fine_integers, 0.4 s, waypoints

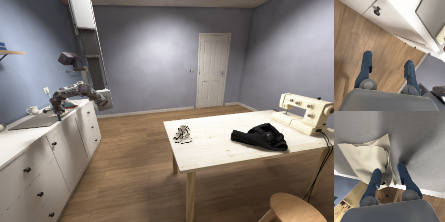R 383 -396 153, 19 35 -92, -42 -81 -40, 35. L 395 160 239, 4 -46 -89, -22 -87 44, 72. Base. Camera 312 1628 675, -57 -74 -36, -78 62 -4
38267,-39649,15292,-26633,6523,-1390,3494,39545,15956,23886,26530,-2886,1257,7200,0,0,0

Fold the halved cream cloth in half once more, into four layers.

37860,-40496,18034,-29359,7196,-410,5394,37369,16921,24020,25873,1223,1380,7200,-1,-2,-4
